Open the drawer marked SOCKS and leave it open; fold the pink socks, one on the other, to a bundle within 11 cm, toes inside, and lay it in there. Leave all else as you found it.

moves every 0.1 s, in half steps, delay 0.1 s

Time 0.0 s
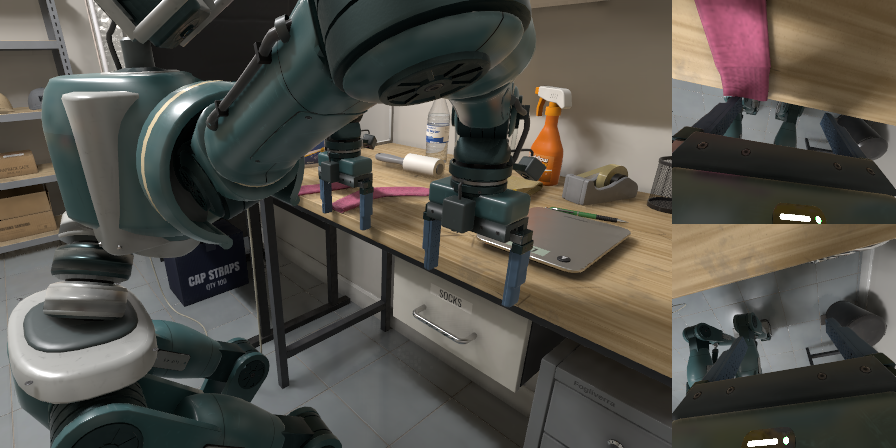C522 R542570366500600499561499420110e508493303 L504577441499600500560500420110e461536502

hold
R500496500 L500498500
R500488500e500488500 L500490500e500488500
R500478500e500476500 L500478500e500476500
R500468500e502466500 L500466500e500466500
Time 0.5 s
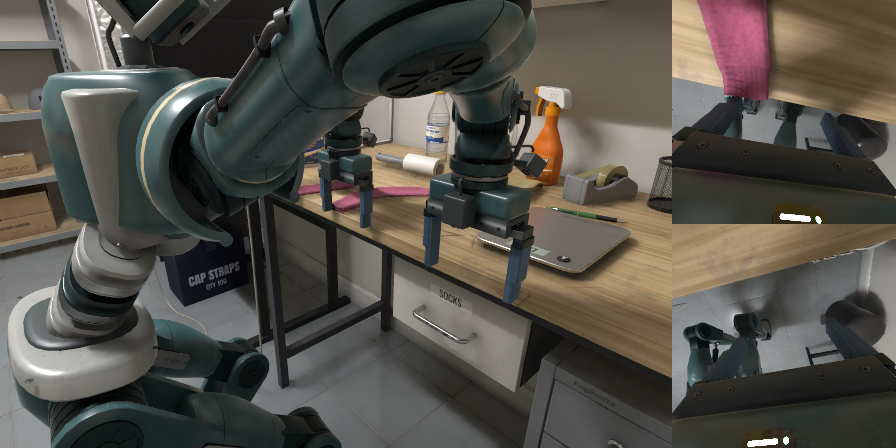C522 R542567366500600499561499420110e508490303 L504574441499600500560500420110e461533502

R500460500e500460500 L500460500e500460500
R500450500e498456500 L500450500e500454500
R500450500e496456500 L500450500e502454500
R500456500e498460500 L500454500e500458500
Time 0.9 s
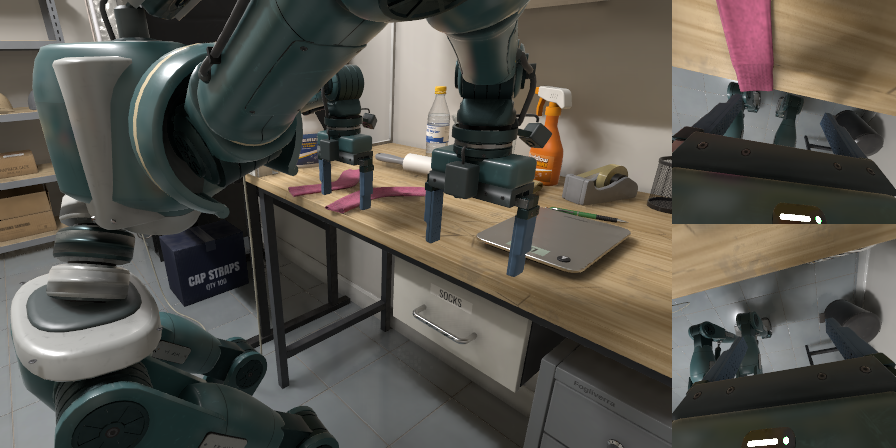C522 R542557366500600499561499420110e508481303 L504564442499600500560500420110e461523502

R500460500e500462500 L500460500e500460500
R500462500e502462500 L500462500e500462500
R500462500e502460500 L500462500e500462500
R500460500e500458500 L500460500e500460500
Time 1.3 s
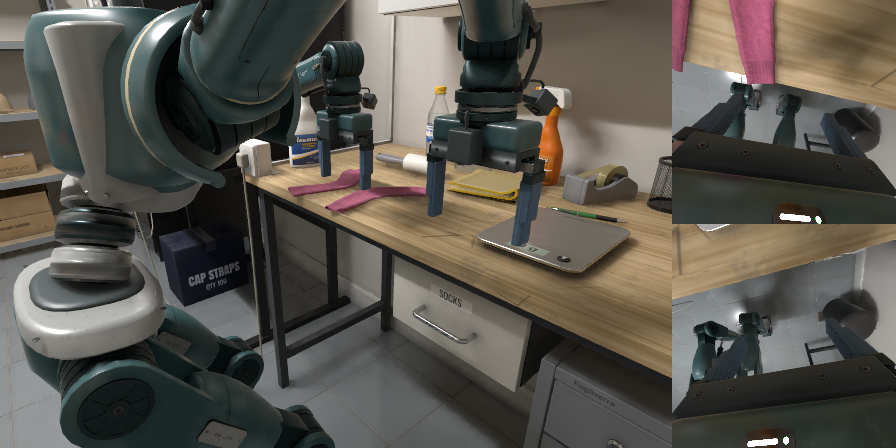C522 R542548366500600499561499420110e508472303 L504555442499600500560500420110e461515502

R500458500e500458500 L500458500e500458500
R500458500e500458500 L500458500e500458500
R500458500e500458500 L500458500e500458500
R500458500e500458500 L500458500e500458500
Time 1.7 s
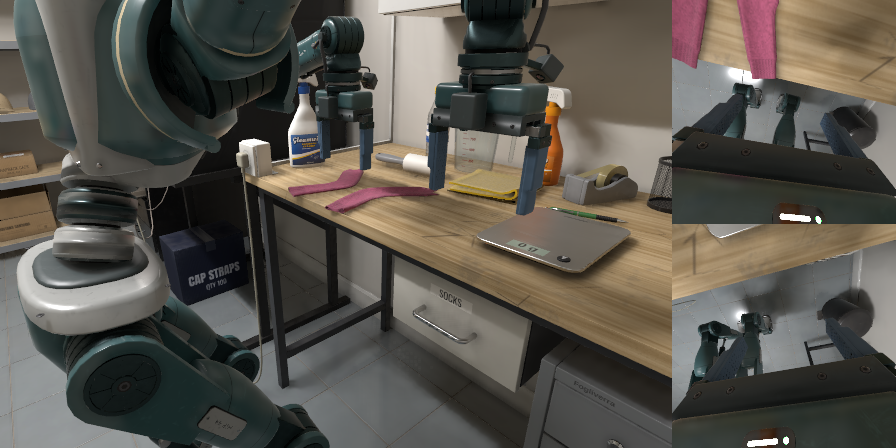C522 R542538366500600499561500420110e508463303 L504545442499600500560500420110e461505502

R500460500e500460500 L500460500e500458500
R500462500e500460500 L500462500e500460500
R500462500e500460500 L500462500e500462500
R500462500e500460500 L500462500e500462500
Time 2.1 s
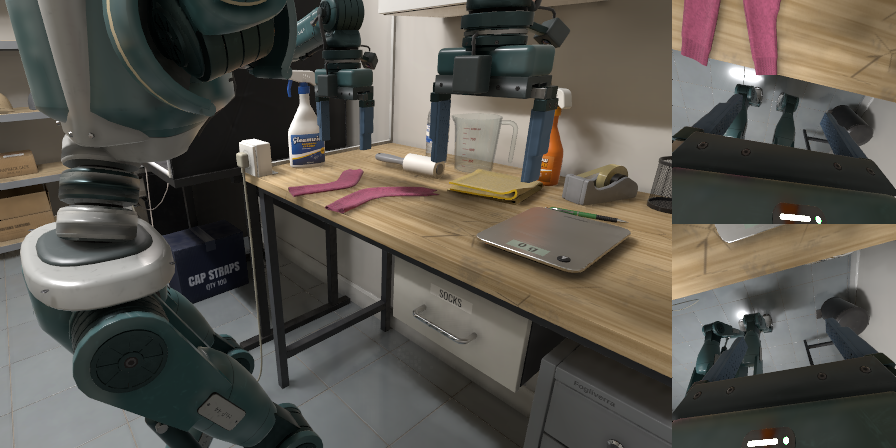C522 R542529366500600499561499420110e508454303 L504537442499600500560500420110e461496502

R500462500e500462500 L500462500e500462500
R500462500e500462500 L500462500e500462500
R500466500e502464500 L500464500e500464500
R500474500e504464500 L500474500e498468500
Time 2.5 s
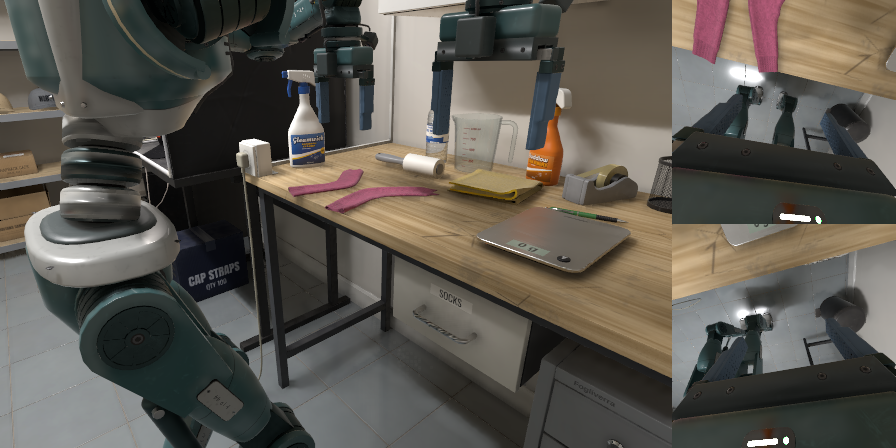C522 R542521366500600499561499420110e508445303 L504528442499600500560500420110e461488502

R500486500e504476500 L500486500e498480500
hold
hold
hold
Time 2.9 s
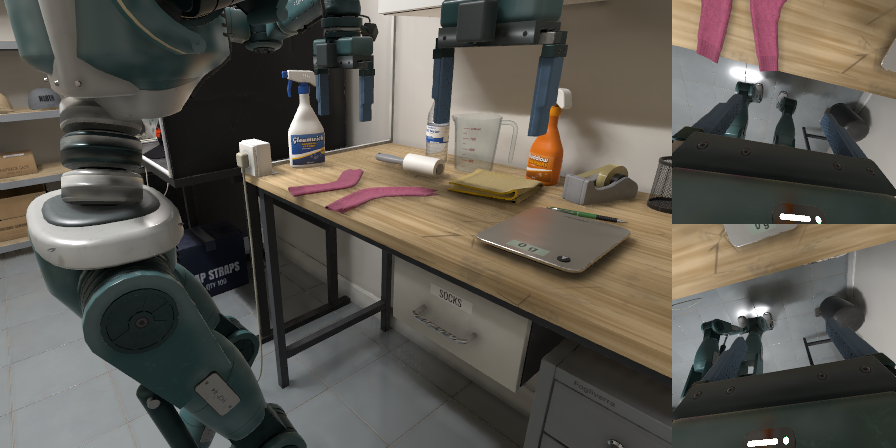C522 R542520366500600499561500420110e509442303 L504527442499600500560500420110e461485502

hold
hold
R497544482499492492460 L487508507e489488515
R498588464497484482460 L473518514e480484525
R513602459496480476460 L467520518e476494526
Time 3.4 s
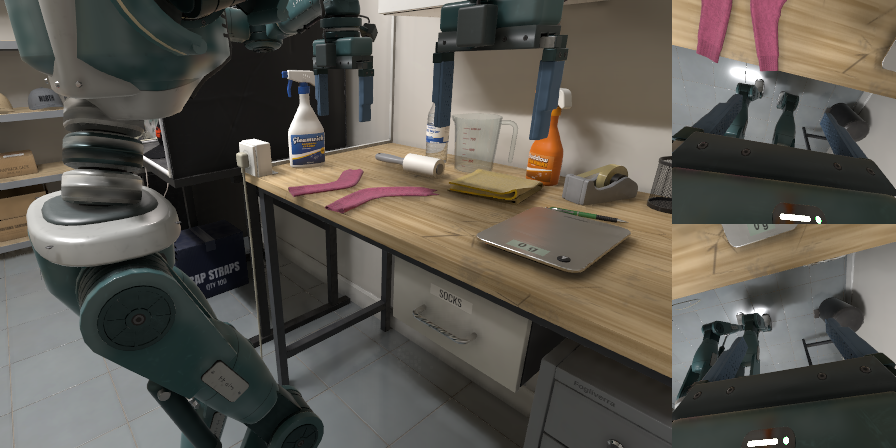C522 R542526363504600498564496423102e508443302 L502528443499600500560500420110e459484505

R531596460496478474460 L469520518
R533596458496476470461 L471522518
R527594458494474468500 L471520518
R510588465494474468500e517550485 L471516516
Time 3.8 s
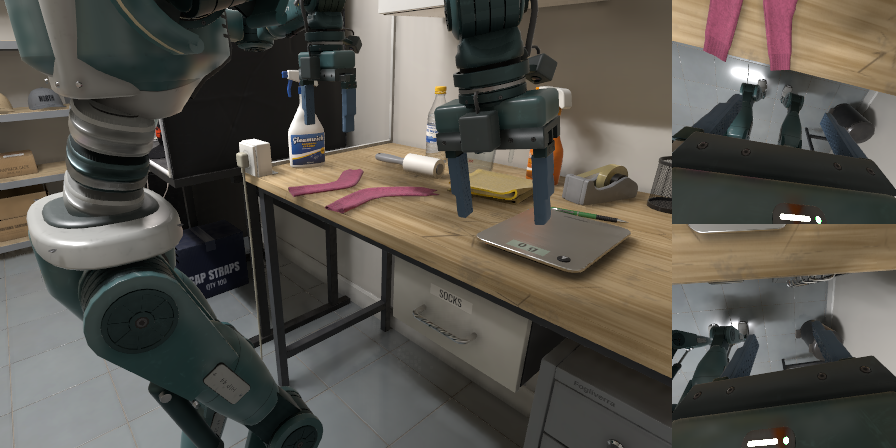C522 R548548354526597498574479436066e512448302 L495533447499600500560500420110e454485510

R498580470496474470500e513560487 L475516514
R490572477496476470500 L477516512
R481568485494476468500 L477516512
R474564492494474468500 L477514512
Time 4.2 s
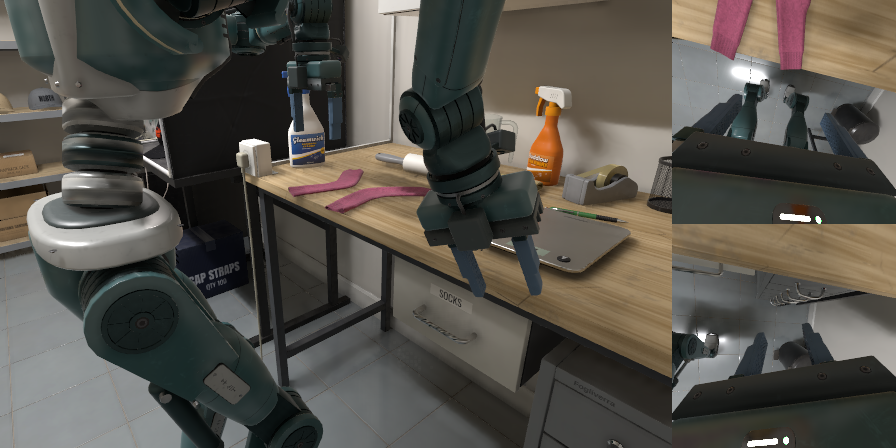C522 R547566348547588501577459452050e515461299 L489536450499600500560500420110e449488514

R478566493492470465500 L477514512
R487574491491464457500 L473518516
R490576495491460451500 L471520516
R482576501492456447500 L471520516
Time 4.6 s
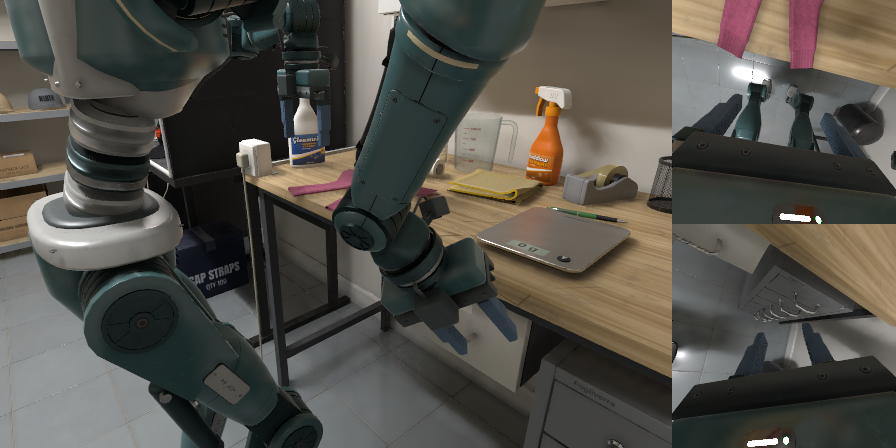C522 R542582346570571511571435474050e519484301 L484540453499600500560500420110e443490517

R472572504492454447500 L471520518
R459568511492454447500 L469520518
R447564514490454447500 L469520518500498498500
R433562517490456447500 L469522518
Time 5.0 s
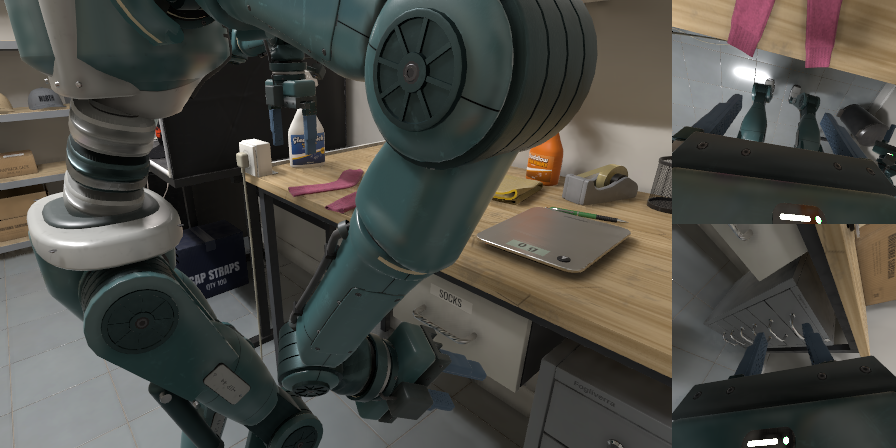C522 R535598348584541535544410499050e513512306 L477544457500600500560500420110e436492521

R433554517491460453500 L471520516
R461530509496478474500
L496502502
hold
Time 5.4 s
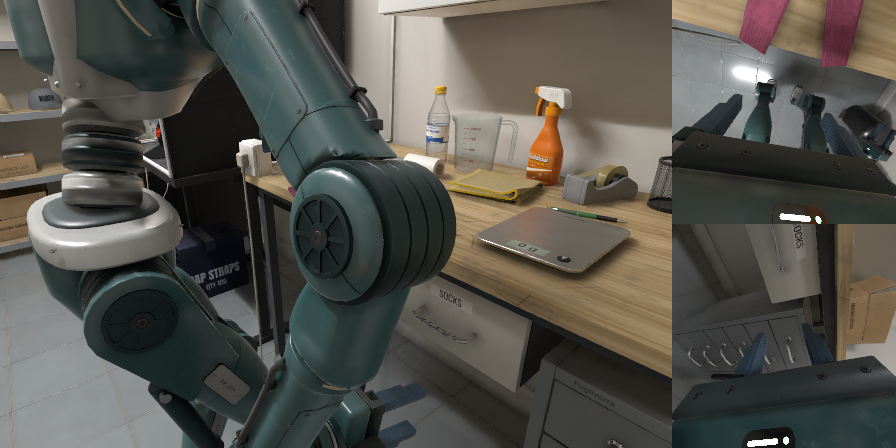C522 R523606350582519553516402510050e504526311 L472548459501600499561499421110e431493523

hold
R502500500
hold
B501503500
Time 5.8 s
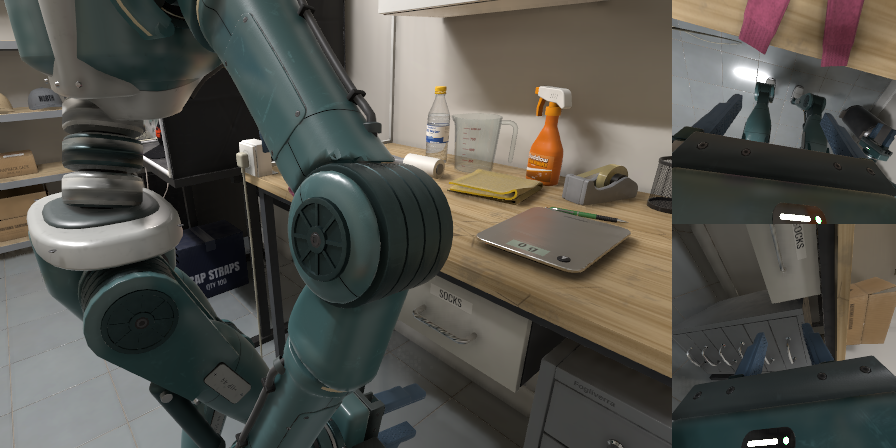C522 R524606350583520553517402510050e505526311 L472548459500600499561499421110e431493523

B504508500
B509516499
B512523499
B515528499
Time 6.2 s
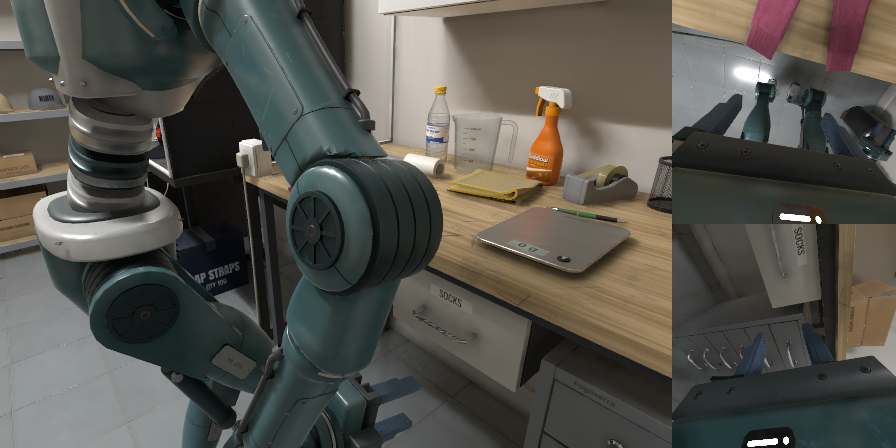C522 R523607357583520553517402510050e503526318 L471548466500600500561500421110e430493530

B516531499
B517531499
B516530499
B515527499
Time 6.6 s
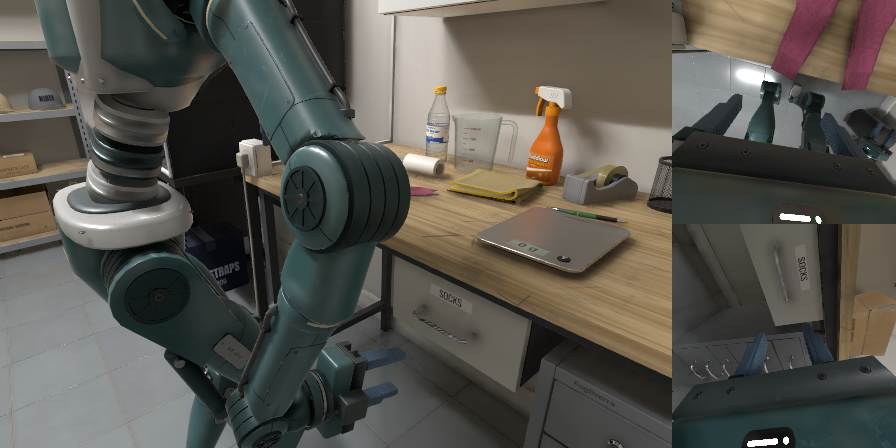C522 R520606372583520552517402510050e501526333 L469548482500600499561499420110e428493545

L500500500 B512522500
B509516500
B504509500
hold
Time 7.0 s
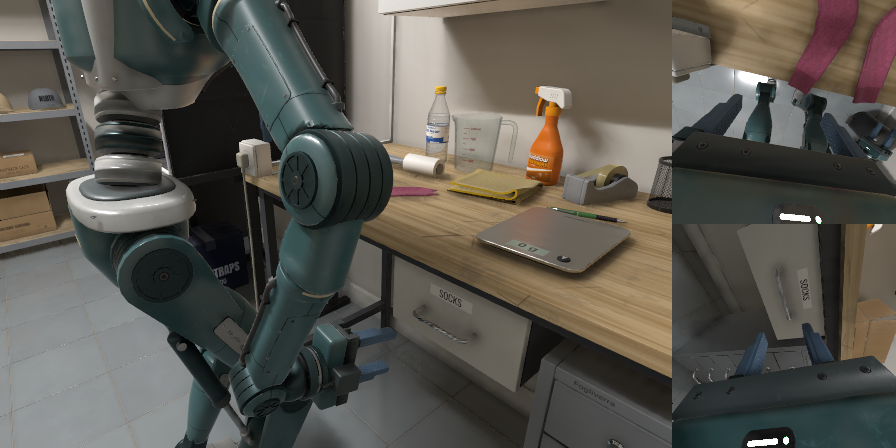C522 R519606381583520552517402511050e499526342 L468548490500600499560499420110e427493554

hold
hold
hold
hold
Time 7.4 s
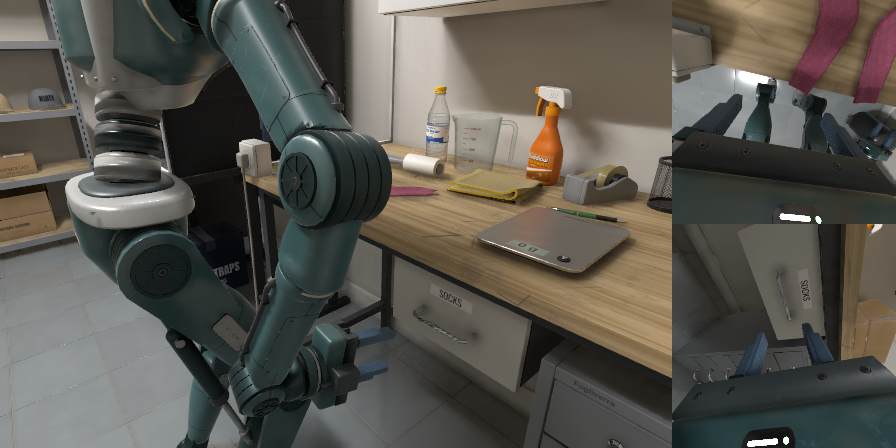C522 R518606380583520552517402510050e499526341 L467548490500600499561499420110e427493553

hold
R534506532500496500486
R566514562500492500500
R580516573500490500500
R578516573500490500500
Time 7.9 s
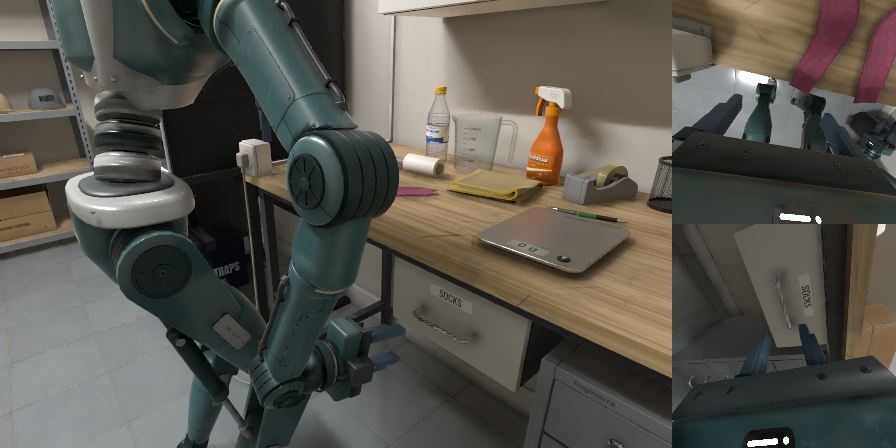C522 R528609389581520556516402511036e503526345 L467548490500600500560499420110e427493554

R566514560500492500500
R557514548
R552512541
R546512537
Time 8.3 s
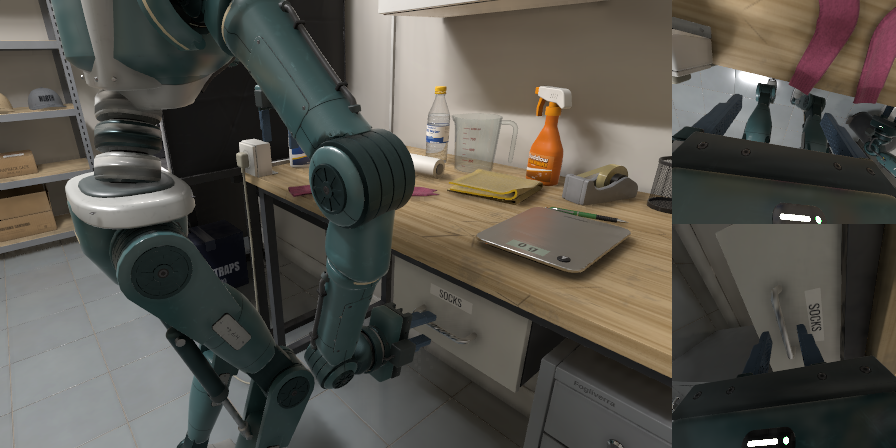C522 R542612402578520559516402512036e507529351 L467548490500600500560499420110e427493554

R525506520
R508502506
hold
R500500500500500500464
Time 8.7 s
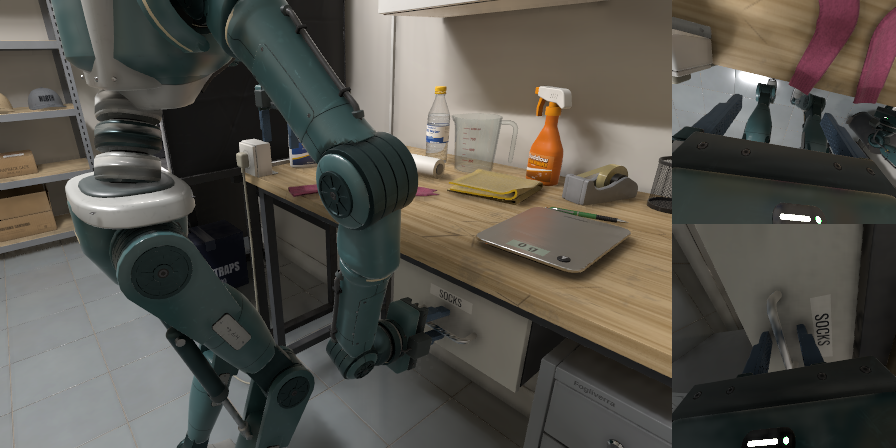C522 R547613406578520559516402512036e507530353 L467548490500600500560499420110e427493554

hold
hold
hold
hold
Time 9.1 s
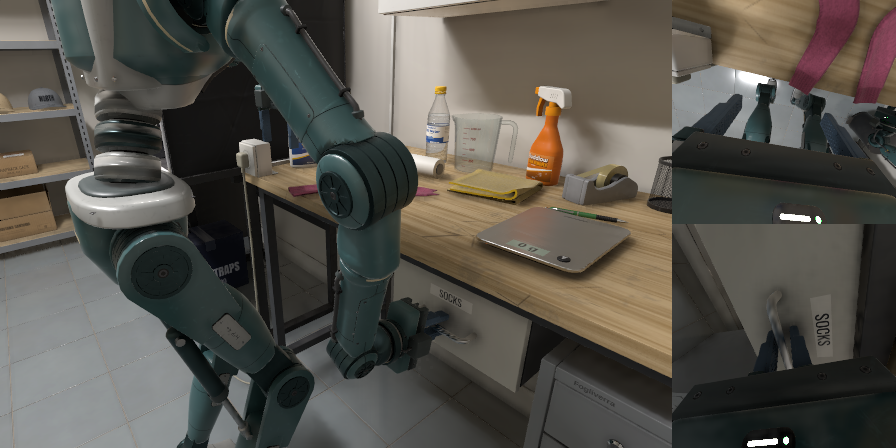C522 R547613406578520559516402512011e507530353 L467548490500600500560499420110e427493554

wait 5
R500494498
R502492498
hold
hold
R487494487e504494496
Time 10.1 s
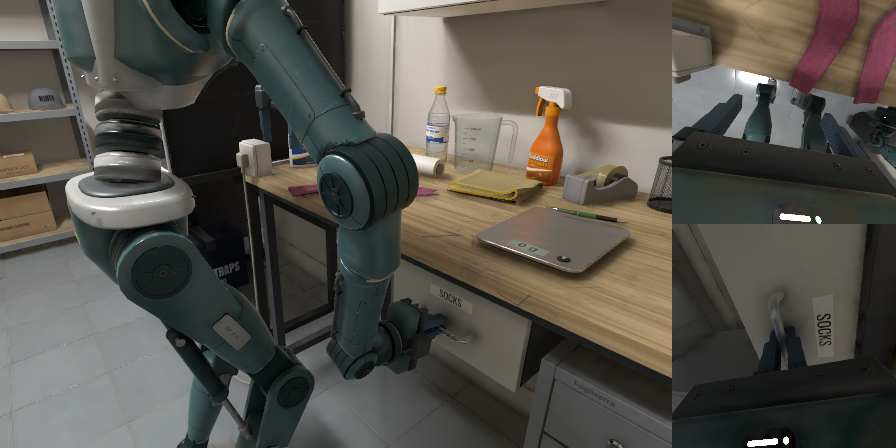C522 R547613406578520559516402513010e507530353 L468548490500600500560500420110e427493554

R470494474
R441494454
R422496437
R412496430
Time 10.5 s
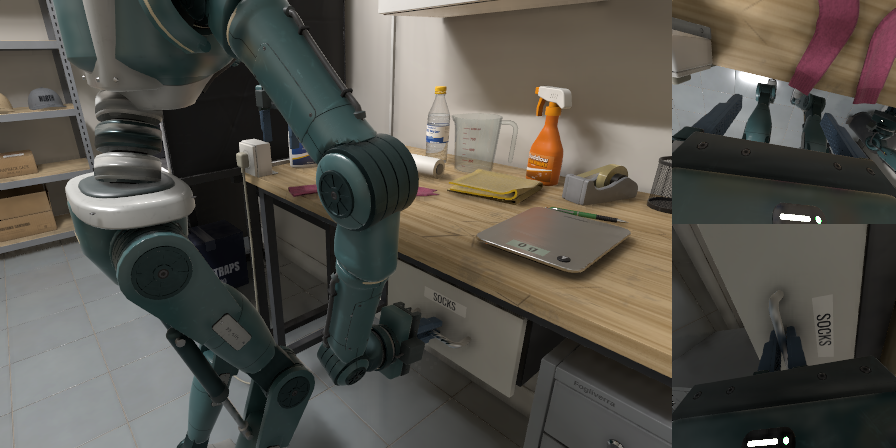C522 R540613400578520559515402513010e505530350 L468548490500600499561500420110e427493554

R410496428
R410496430
R408496428
R410496428
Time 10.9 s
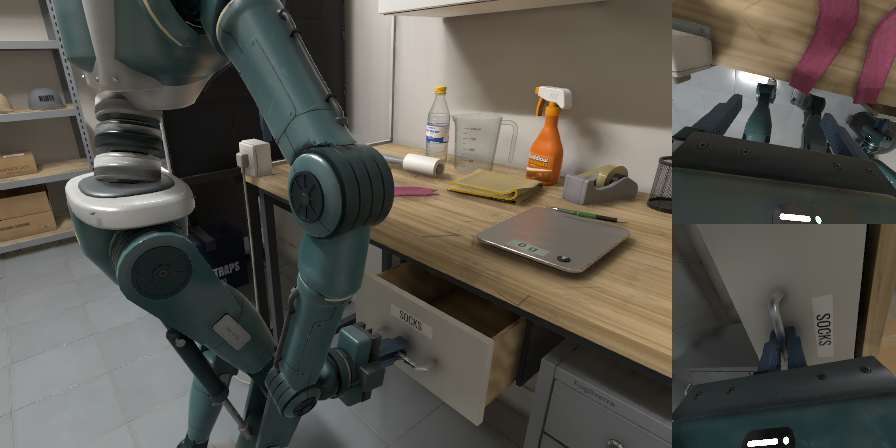C522 R522613387578519559515402512010e497531345 L468548490500600499560499420110e427493554

R410496428
R408496428500500502500
R412496430e454510491
R426496439
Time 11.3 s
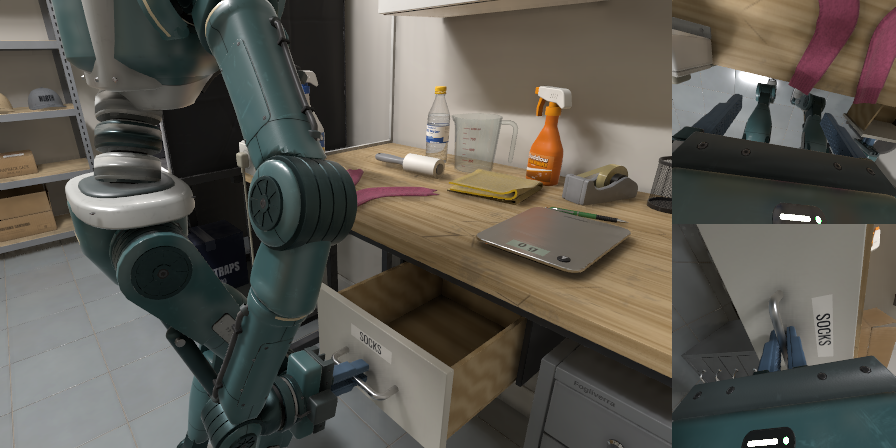C522 R504613373578519559515402512010e487533343 L468548490500600499560499420110e427493554

R443496452
R464496468
hold
R491496489
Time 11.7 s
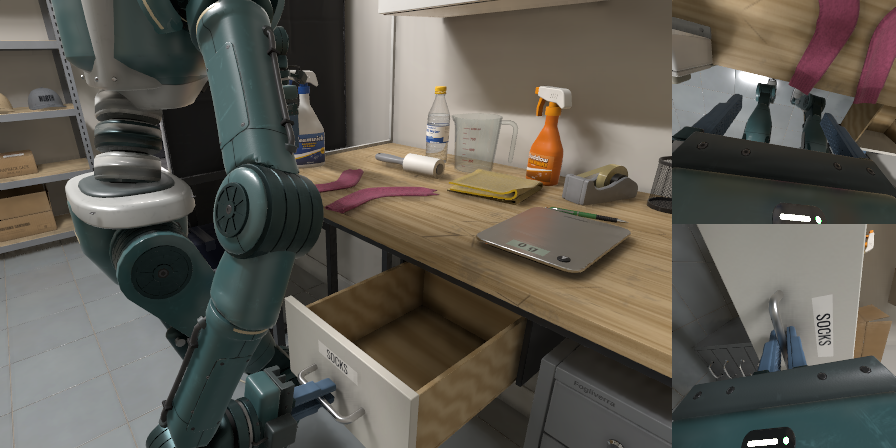C522 R495613367578519559515402512010e483534343 L468548490500600499560499420110e427493554

hold
R493496492500500502530
R494496494
R496500498500500500500
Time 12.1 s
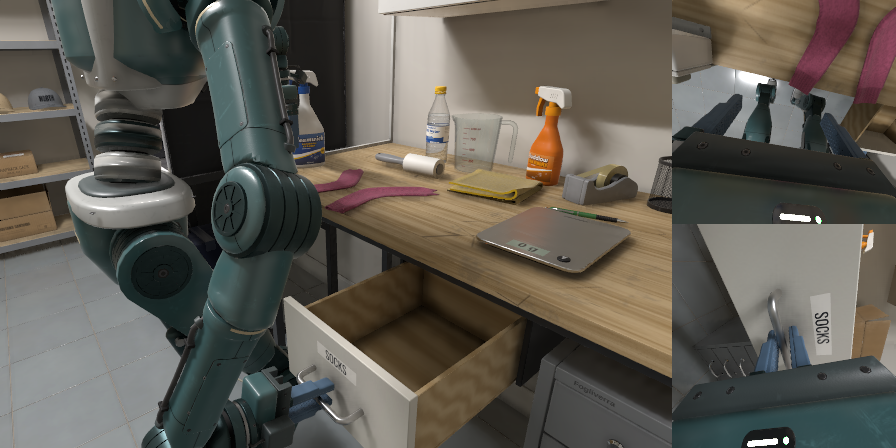C522 R495613366578519559515402512024e483534342 L467547490500600500560499420110e427493554

R481500487
R462492474
R460464471500500502500
R471432478500502504500e515446449
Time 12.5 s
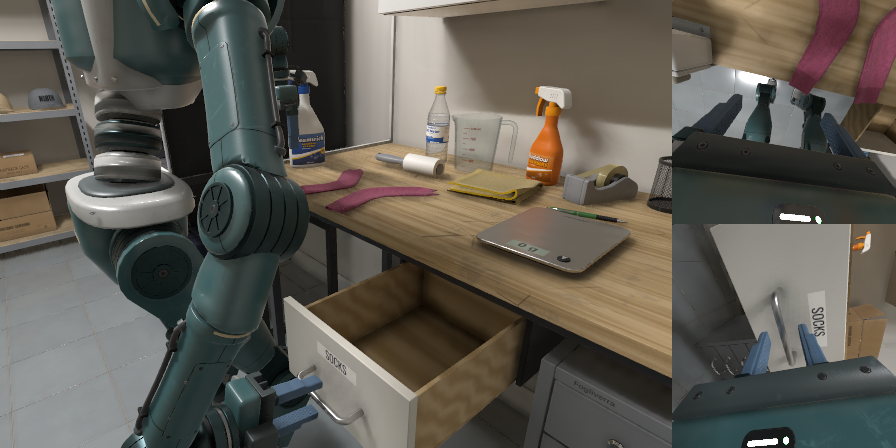C522 R489609361578520559515402512040e480532340 L467548490500600500560499420110e427493554

R487404489500502504500e530416434
R500382500500502504500e546400439
R513378513500502504500
R523380523500502506508 L502502500500500500460
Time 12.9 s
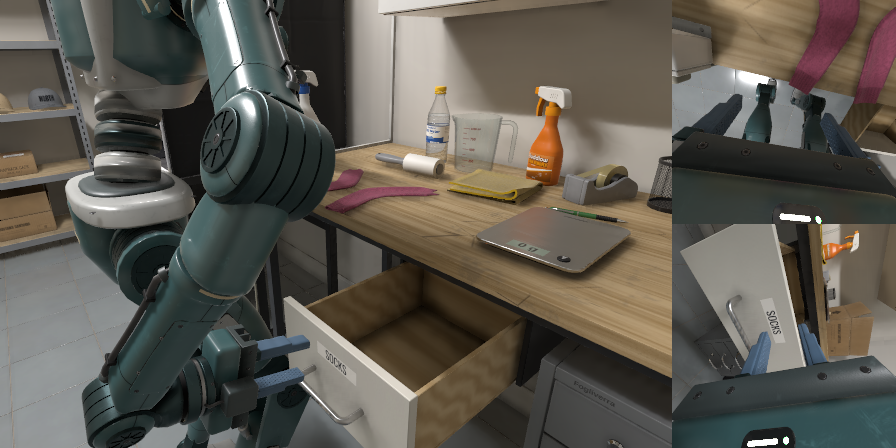C522 R488585361579523557520403513040e490512327 L467548490500600500560499420110e427493554

R539394543500502506500 L506506502500504498460
R556408562500502506500 L510508503498508498460
R573432577500502506500 L514510505498508498460
R581452585500502506500 L514512505500508496460
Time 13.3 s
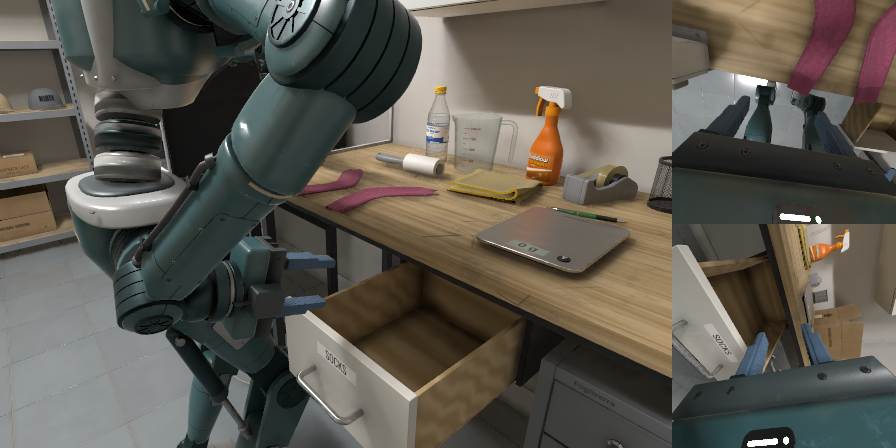C522 R500566373579529554525404514048e504494327 L469549490501600499557498418082e426494554

R584464591500504506500 L514512503500510496466
R586470594500504506500 L514510503498510498500
R588472592500502508500 L514510505498508498500
R591474588500502508500 L512512505498508496500
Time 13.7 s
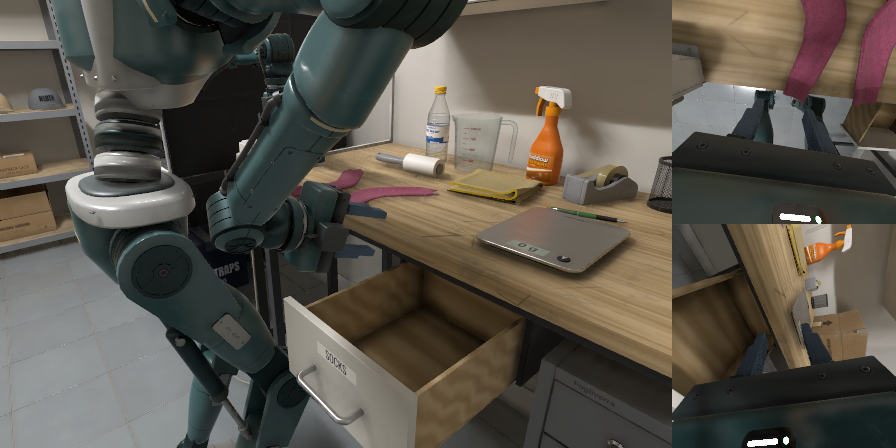C522 R519559393579533552531406513048e511484330 L472552491504600498551496414048e426494553

R595476582500502506500 L512512503498510496500
R597476578500502506500 L514510503500510498500
R591476584500504506500 L514510503500508498500
R582476593500504508500 L514512503498508496500
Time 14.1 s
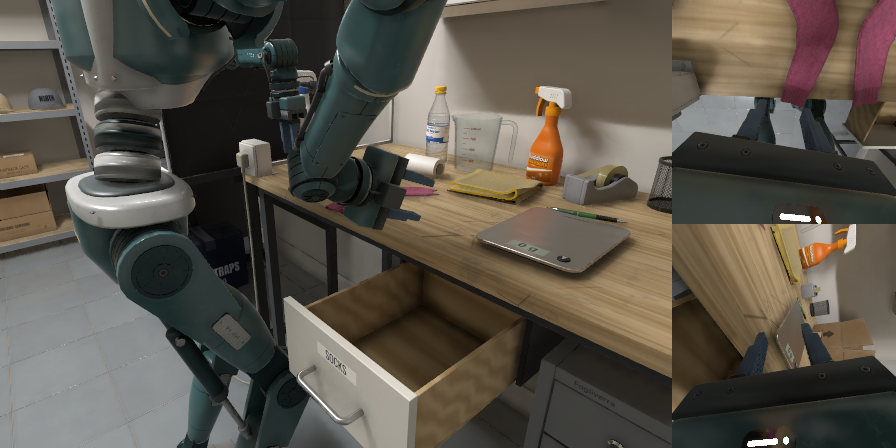C522 R540553412579537550535407513048e514482331 L475554492506600497545495411048e426495553

R566472604498504508500 L512512505498508496500
R553470610497506510500 L512510505498508498500
R547470613497510518500 L514510503498510498500
R541470615494514526500e538608591 L512510503500508496500
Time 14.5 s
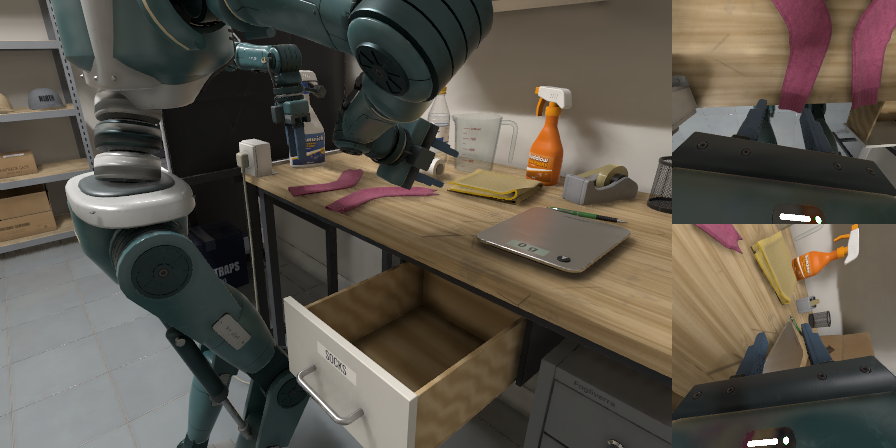C522 R553547436577545545545411512048e517501339 L478557493508600495538492408048e426496553

R525470620494516532500e550600627 L508508502500504498500
R507472621494518536500 L502502502500502500500
R495472618492518538500 L500500500
R487472609492518536500
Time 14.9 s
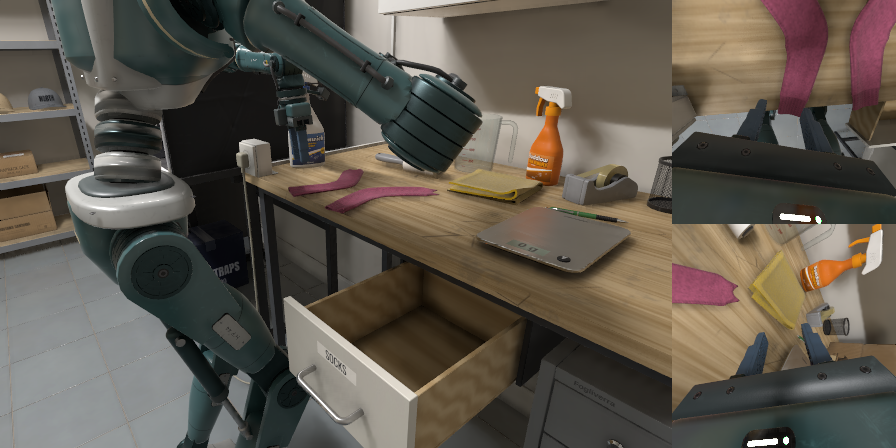C522 R556540462568566532567427509048e527520371 L479558493508600495536492407048e426497553

R488482571497512522500 L500500500
hold
R500500500
R500500498500500500500
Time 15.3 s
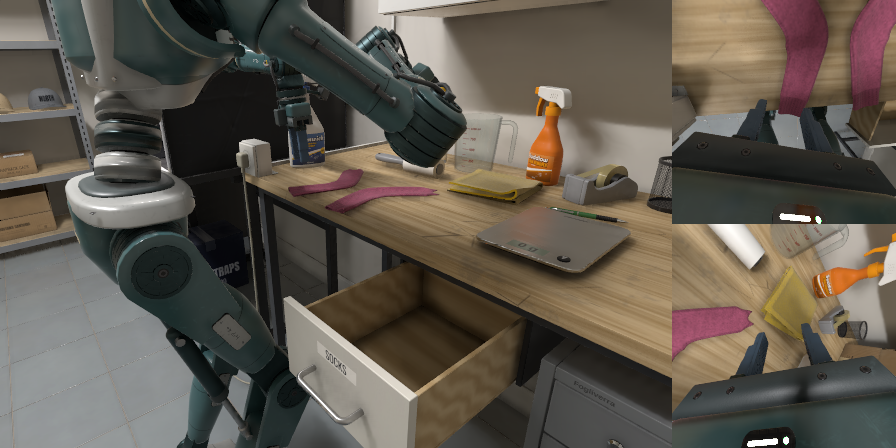C522 R554538471563573527575434506048e529522385 L479558493508600495536492407048e426497553

hold
hold
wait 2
R500504500
hold
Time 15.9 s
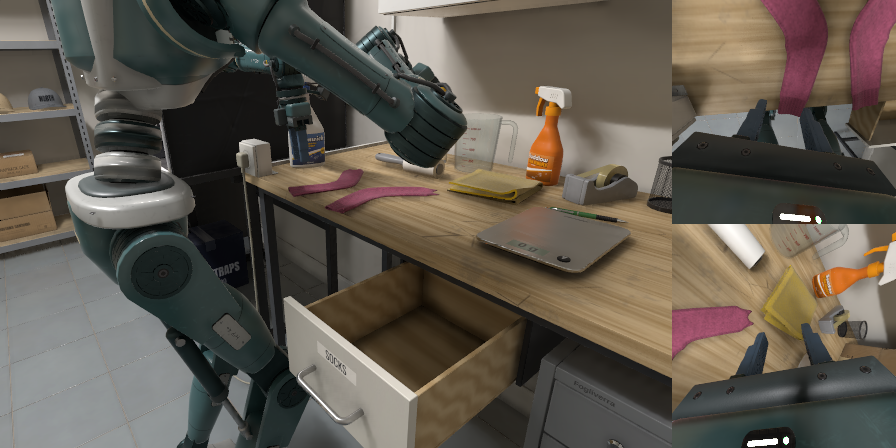C522 R554538471562573527575434507048e529522385 L479558493508600495536492407048e426497553

R500502498
hold
hold
hold
R498502502
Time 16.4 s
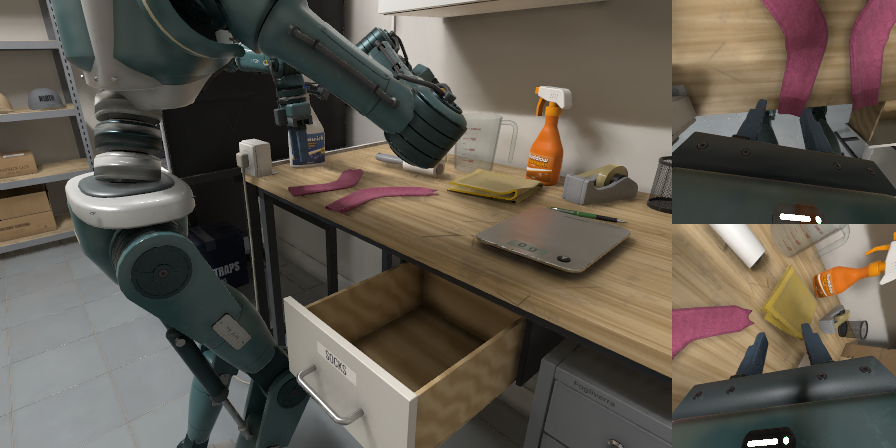C522 R554538471562573527575434507048e529522385 L479558493508600495536492407048e426497553

R493508512500498504500
R484520527499498512500e505498522
R471532546501498520500e508494537
R458542562500496526500e505494552
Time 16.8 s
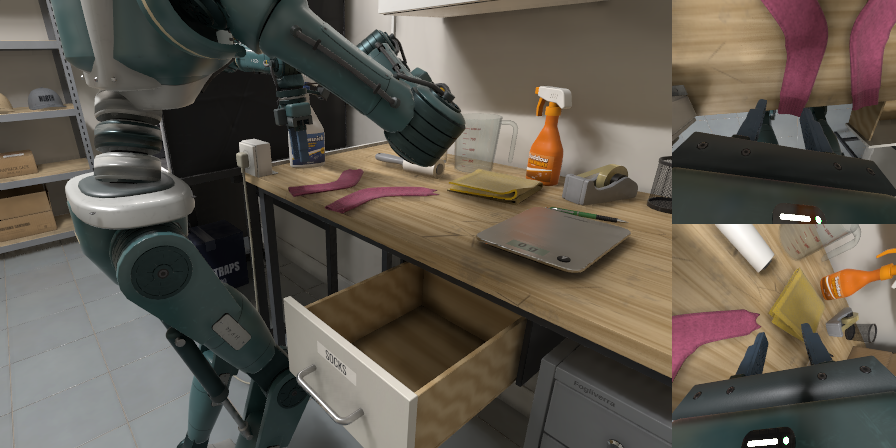C522 R551543477556578528580440507048e530522390 L479558493508600495536492407048e426497553

R443550575498496530500e504490566
R431552582496496534500e503484580
R421550585494498538500e501478588
R415546585490500537500e496468596
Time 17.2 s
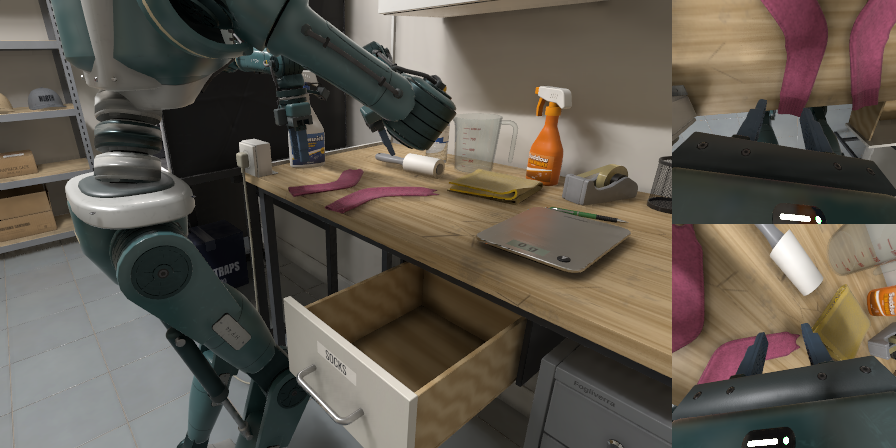C522 R536554494533591526592463511048e530518407 L479558493508600495536492407048e426497553

R413538579488504533500e490460600
R413532573486510529500e484454599
R424524563484514525500e480448595
R436512556485516519500e474444589
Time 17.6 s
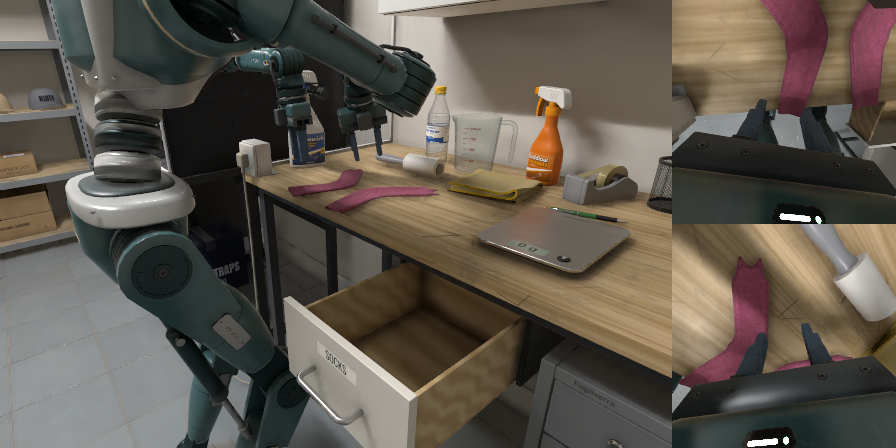C522 R518561511514598514599485506048e527508429 L479558493508600495536492407048e426497553

R449502551487520513500e469442580
R461496544489522509500e466446568
R471492540494522506500e466452558
R480488535496520502500e469458546
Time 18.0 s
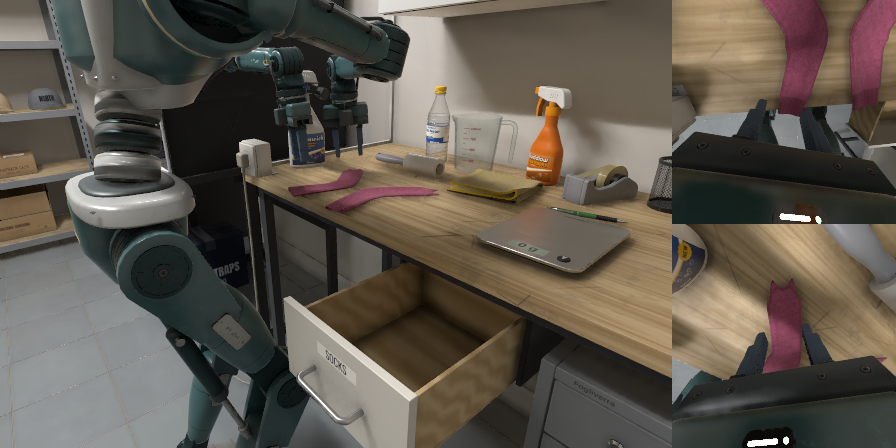C522 R509561521508600504599492491048e519496445 L479558493508600495536492407048e426496553

R488486529498518500500e474464534
R493486524500514500500e478474527
R497490514500508500500e487484515
R498496506500504500500e494494508
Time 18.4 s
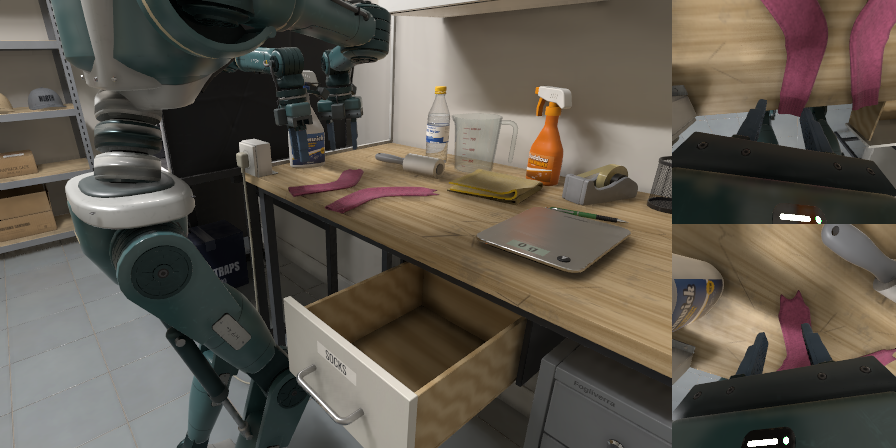C522 R507558526508600502598492480048e514490452 L479558493508600495536492407048e426497553

Re498498504
R500500500
hold
hold
R500522500 L500522498
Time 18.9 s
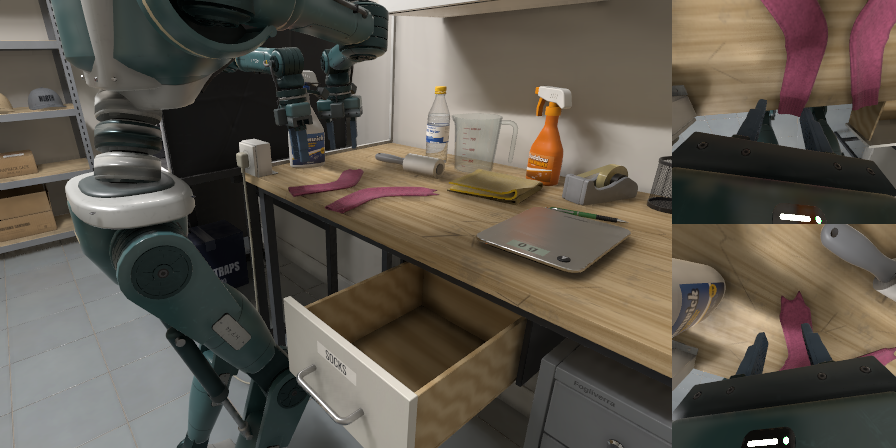C522 R507558526509600502598492480048e514490452 L479558493508600495536492407048e426497553

R500554498 L498554498
R500570498500502500500 L498570498
R500568500 L500568496
R500554500 L500554498
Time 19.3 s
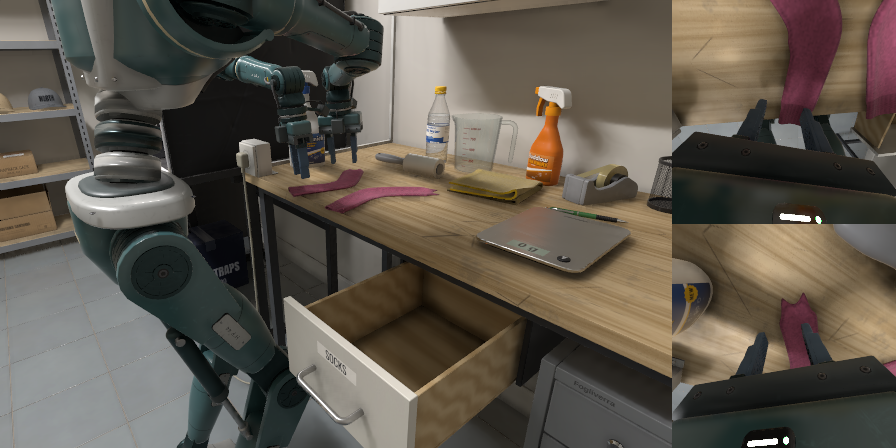C522 R507571526508600502597492479048e510497452 L479571492508600495536492407048e426503551

R500544500500500500489 L500542500500500500490
R504528500 L500526498
R512522499500500498481 L503516490498500500480
R524522496 L507516480
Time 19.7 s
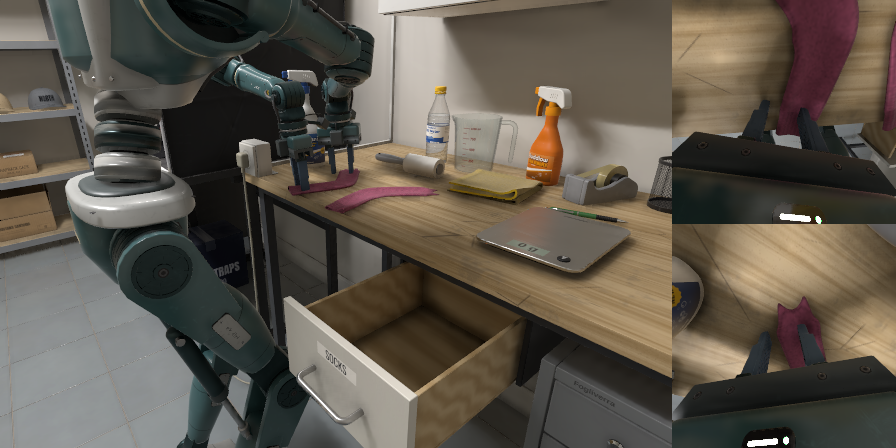C522 R505575526506600503598494480031e508500453 L478576494508600498537495407033e426505550

R534520494498502494484 L510516473492500497482
R539522492 L510516471492500497500
R529522492500502496491 L510516475494500500490
R527522492500502498492 L507516478494500500491
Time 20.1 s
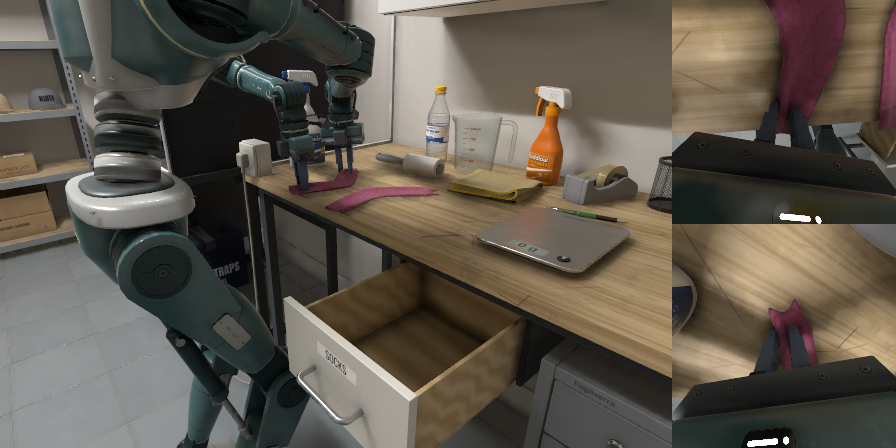C522 R509575526508600503598492479007e509500453 L480576489509600496536493407008e428506548

R523522491 L505518486
R520522493498500498495 L503518490498500500495
hold
L500516498
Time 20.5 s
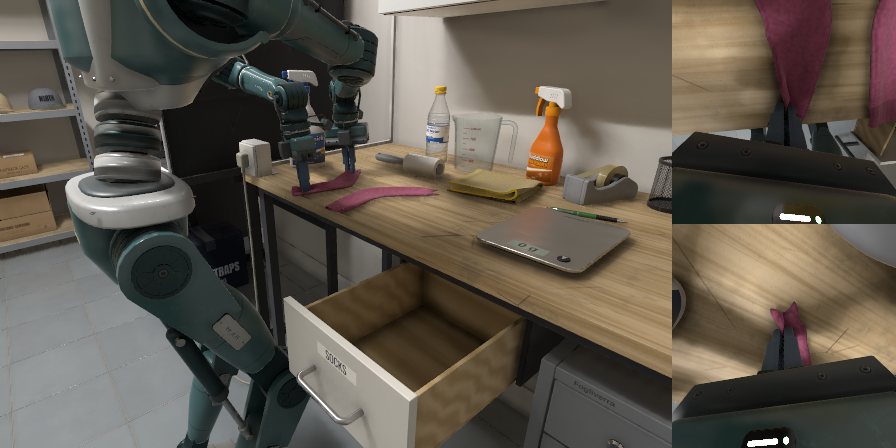C522 R511575526509600503598492479003e509500452 L481576487509599495536492407003e429507548

R508522495
hold
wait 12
R515490489500510502500e523484487 L502486496500496502500
R525458480500520504500 L508458493500492502500
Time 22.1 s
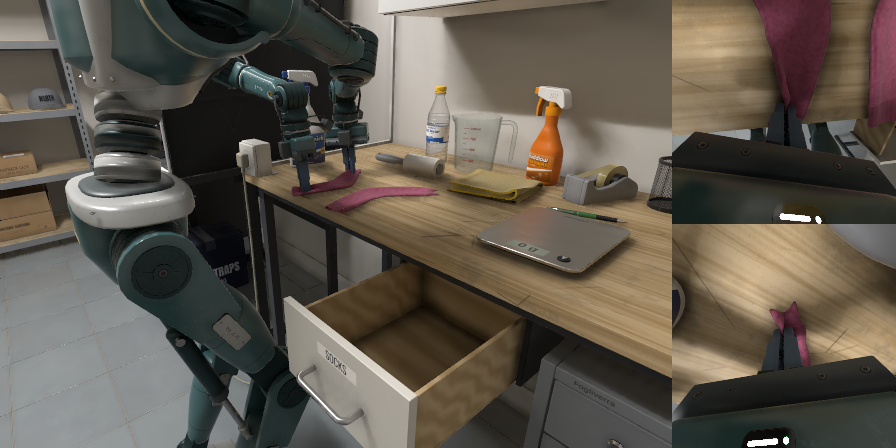C522 R512574525509600502597492476003e512499451 L481575487509599495537492408003e430506548

R532440474502530508500 L519442489500490500500
R536440468503538510500 L521442483500486500500
R544454463505540510500 L529454480500484500500
R555464455505540512500 L538466474500486500500
